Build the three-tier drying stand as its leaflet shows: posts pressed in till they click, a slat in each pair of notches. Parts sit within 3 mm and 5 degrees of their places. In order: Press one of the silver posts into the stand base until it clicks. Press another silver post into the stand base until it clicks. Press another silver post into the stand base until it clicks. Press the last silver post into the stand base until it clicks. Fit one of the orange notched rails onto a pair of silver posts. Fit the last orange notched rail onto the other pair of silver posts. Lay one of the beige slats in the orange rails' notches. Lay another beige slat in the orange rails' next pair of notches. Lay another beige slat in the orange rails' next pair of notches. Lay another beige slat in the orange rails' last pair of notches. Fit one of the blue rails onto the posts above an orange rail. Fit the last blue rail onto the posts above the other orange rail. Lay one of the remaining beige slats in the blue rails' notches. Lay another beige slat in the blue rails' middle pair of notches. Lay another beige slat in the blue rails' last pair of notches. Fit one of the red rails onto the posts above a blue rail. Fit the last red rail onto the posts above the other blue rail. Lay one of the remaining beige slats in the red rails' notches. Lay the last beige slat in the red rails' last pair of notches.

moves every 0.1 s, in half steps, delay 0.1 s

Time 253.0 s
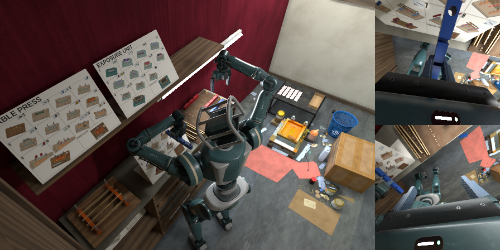C548 R549734546500600501585499553110e613706517 L483798491500600500563500578019e424756447

B493519500
B495514500
B497508500
hold
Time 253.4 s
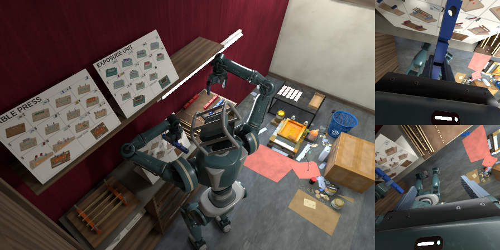C548 R543734538500600501585499553110e608706510 L477798483500600500563500578019e418756439

hold
hold
hold
hold
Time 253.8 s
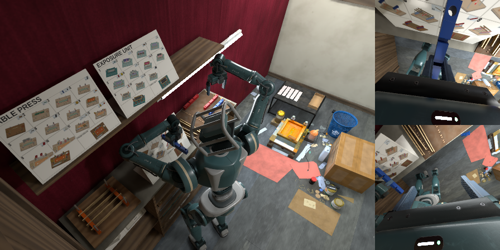C548 R543734538500600501585500553110e607706510 L476798483500600500563500578019e418756439

hold
hold
L489500486
L475500468
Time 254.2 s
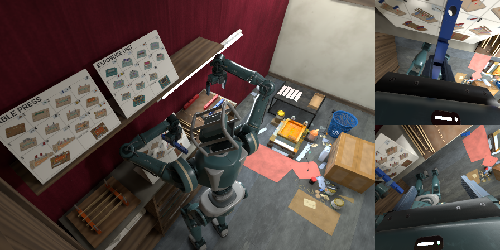C548 R543734538500600501585500553110e607706510 L476798483500600500563500578019e418756439

L458500445
L441500424
L425500405
L417498395
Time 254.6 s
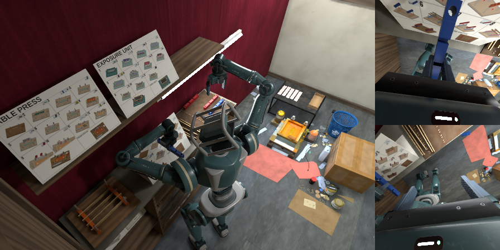C548 R543734538500600500585500553110e607706510 L468798472500600501563500578019e412758424

L414500389
L415500387
L416500389
L414498389
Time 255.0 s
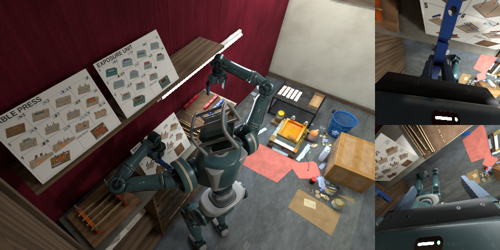C548 R543734538500600500585500553110e607706510 L450798450500600501563499578019e412763388

L410500390
L406500393e588520372
L402500402e584512403
L393502410498502498500e577488427
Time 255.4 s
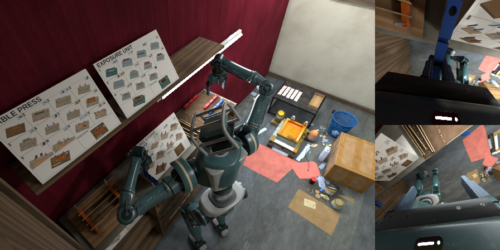C548 R543734538500600501585500553110e607706509 L432798427500600501563500578019e429767355

L384504422e557456451
L376508432e534456475
L373518440500500502500e511474494
L372532445e491490508
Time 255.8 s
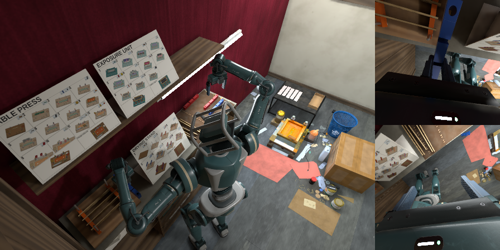C548 R543734538500600501585500553110e607706510 L408799409501600500563500577019e441761345

L375546446e479500517
L377554448e472504522
L377552448e465506530
L377544448e457512540
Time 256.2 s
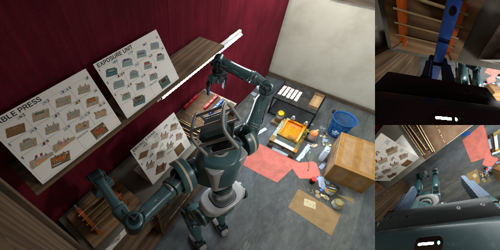C548 R543734538500600501585500553110e607706509 L383807398501600500563499577019e437760347

L390536453e456516544
L408528462
L437522474
L460518484500500502500
